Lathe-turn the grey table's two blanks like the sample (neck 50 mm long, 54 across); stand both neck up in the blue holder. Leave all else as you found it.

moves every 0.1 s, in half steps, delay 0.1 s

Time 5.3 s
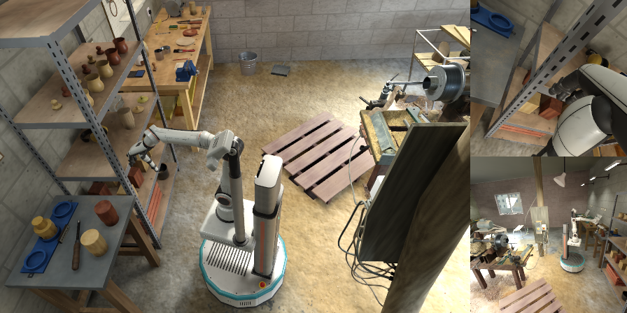C546 R354800525500600500406500533136t521485675i530648677m506649678r482650673l460647646e484730483

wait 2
Ri501500500m501500500r500485502l500497502
Ri503500500m502500500r501441491l502469509
Ri503500500m503500500r502417458l509424494
Rr503431425l510415454
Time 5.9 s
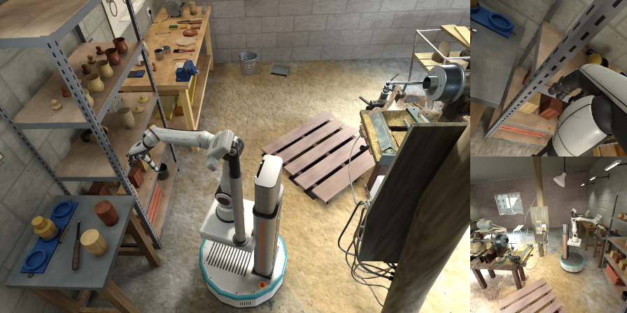C546 R354800525500600500406500533136t521485675i533648677m508649678r483587660l464607655e484730483

Rr502470436l506447436
Rl501486452
Rr501500492l500501482
Ri501498501r501500497l501502492
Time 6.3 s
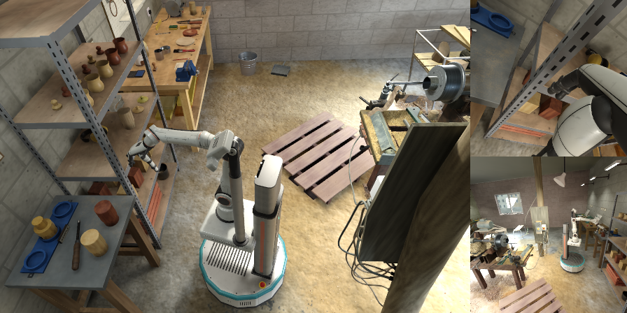C546 R354800525500600500406500533136t521484675i533648677m509649678r485557596l469554591e484730483

R499496485500498500500t500506501i501492501m500494500
R497492459500494500500t500511502i500493501m500489500
R494488431500490500500t500508501i500495500m500495500
R493486411500488500500t500504500i500497500m500495500
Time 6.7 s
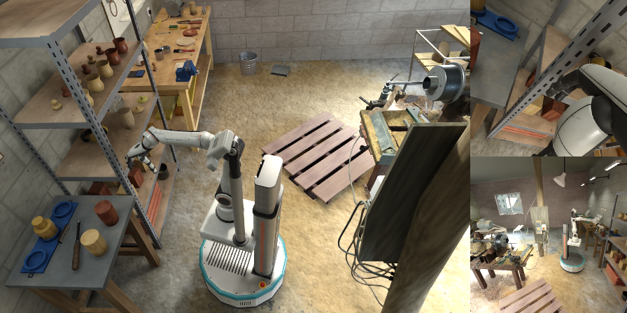C546 R353798516500600500404500529125t521494677i534640678m509641678r486557594l470555585e486731484

R489486403500486500500t500503500m500498500r500500499l500500499
R481488402497484499500t500512502i500494501m500493500r500501496l500500497
R474492405497484499500t500503500i500499500m500499500r499500500l500500499
R468494406497484499500t500497499i500501499l500500501
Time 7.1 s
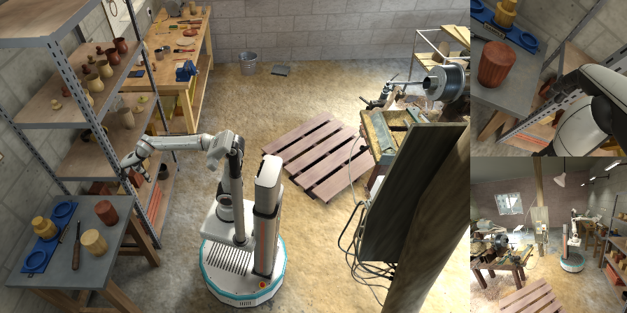C546 R349796495501600501402501519112t521502678i534635679m509636678r486557592l470555583e485731486

R461498410496484497500i500503499r500500502
R451502413498484496500
R445506414498484496500l501500500
R445506414497484499500
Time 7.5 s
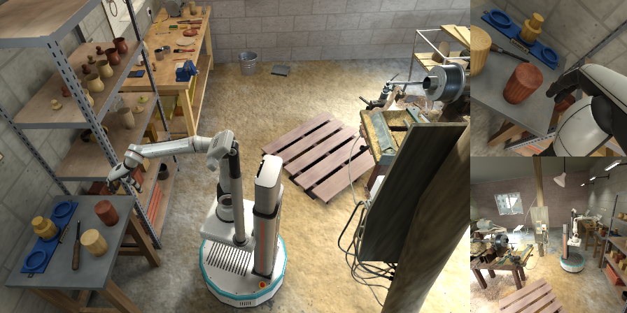C546 R340796478503600502400503508121t521496676i534638678m509638678r486557594l469555585e477730487

R445506414496484502500
R446506415496486502500
R445506414498488501500
R446506415498488501500
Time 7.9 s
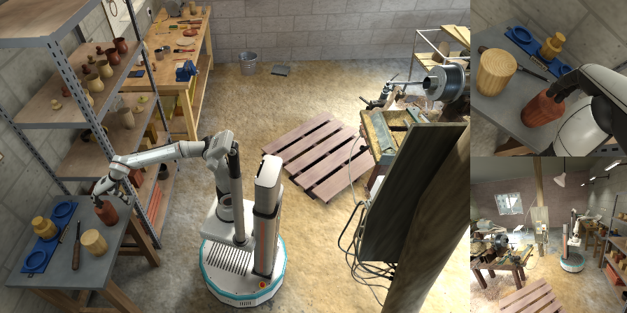C546 R326798456504600502400505496121t521495676i534638678m509638678r486557594l470555585e458731484

R447504417497490504500
R444504416496490505500
R444504416496490505500
R446506415496492506500
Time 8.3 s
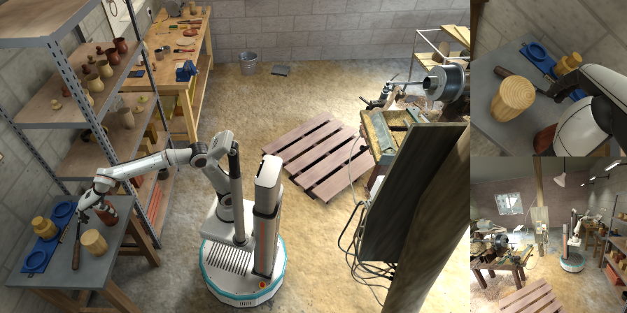C546 R314799437504600502401504488121t521495676i534638678m509638678r486557594l470555585e443736477

R453504425496494506500
R461504441496494506500
R475500463
R491500487
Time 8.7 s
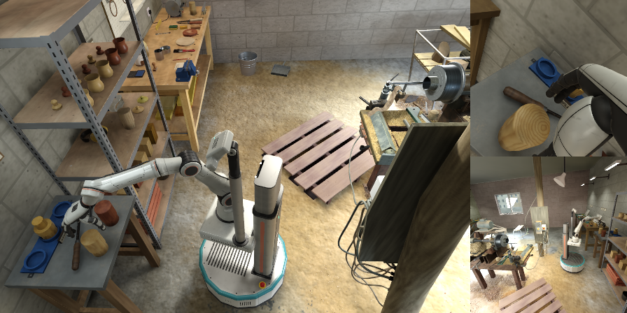C546 R306801424501600501401501484121t521495676i534638678m509638678r486557594l470555585e435740472

hold
hold
hold
R501498502
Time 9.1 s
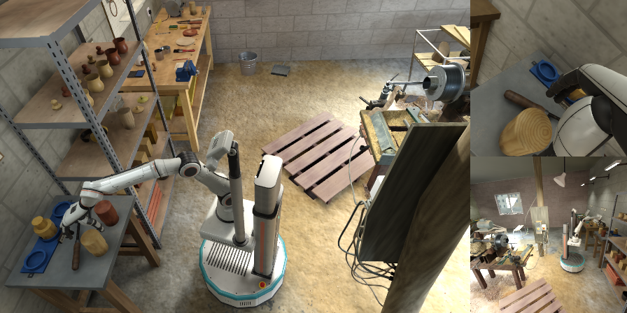C546 R305801423500600500401500484121t521495676i534638678m509638678r486557594l470555585e434741471

R501500502t500505500i500496500m500497500
R502512499t500506500i500494500m500495500
R501528497498500501500t500506500i500494500m500495500
R502546499t500506500i500494500m500495500
R503556501t500506500i500494500m500495500
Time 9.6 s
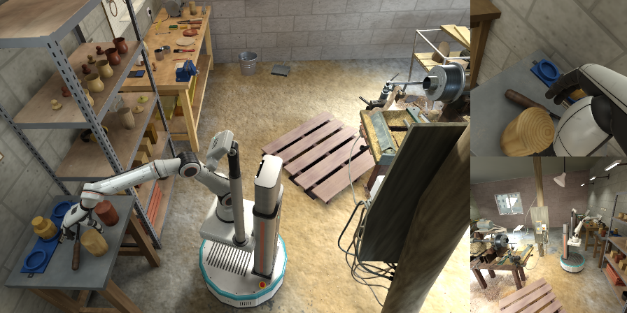C546 R305805422500600500401500484109t522502676i534632678m509633678r486557594l470555585e434741471

R503552501t500506500i500494500m500495500
R503536501t500506500i500494500m500495500
R503520501t500505500i500494500m500495500
R503510501t500505500i500494500m500495500
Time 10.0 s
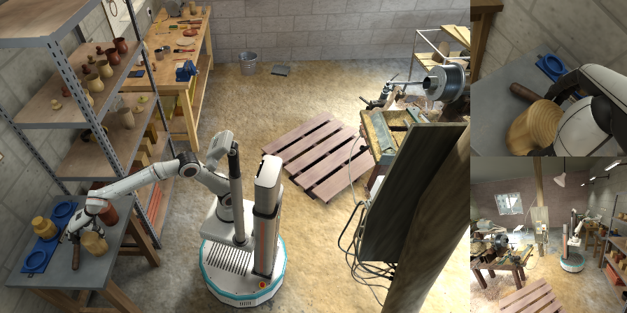C546 R305815422500600500401500484096t522508676i533625678m509627678r486557594l470555585e433741471

Rt500505500i500494500m500495500
Rt499500500i500495500m500495500
Rt500499500i500495500m500495500
Ri500500501m500495500
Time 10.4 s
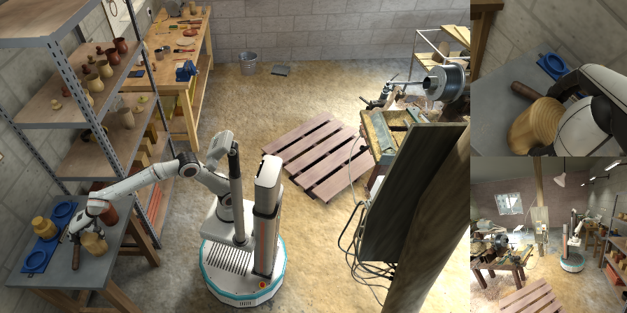C546 R305817422500600499401500484086t521512676i534618678m508620678r486557594l470555585e433741471

Rm500495500
Ri500501500m501495500
Rt500508500i500497499m500497499l500500499
Rt501519499i499491499m500493498r500501496l500501497
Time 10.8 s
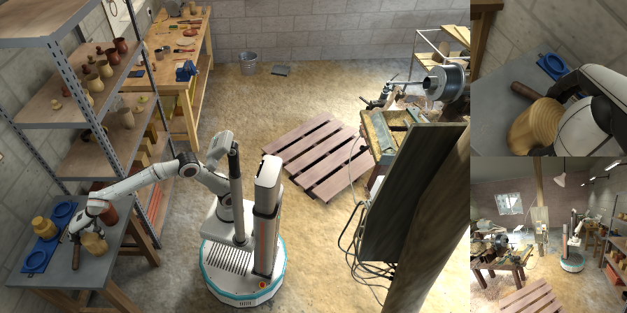C546 R305817422500600499401500484085t521510676i534618678m509616678r486557594l470555585e433741471

Rt501530498i499487499m500488498r500500496l501500496
Rt502530497i499486499m500486497r500500496l501501496
Rt502531496i499484498m500484497r500500496l501501496
Rr500500496
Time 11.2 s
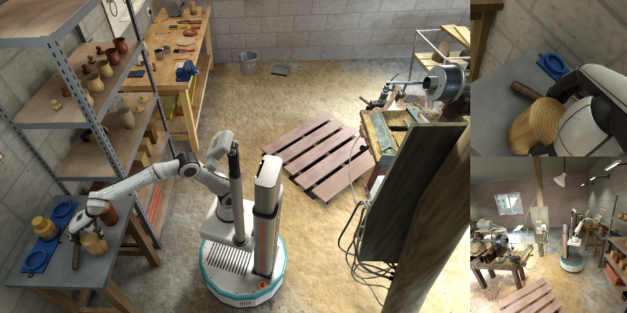C546 R305817422500600499401500484081t521514677i534616678m509616678r486557589l470556580e433741471

Rr500501496l500501497
Rr499501496l500501497
hold
Rr499501496l500501497
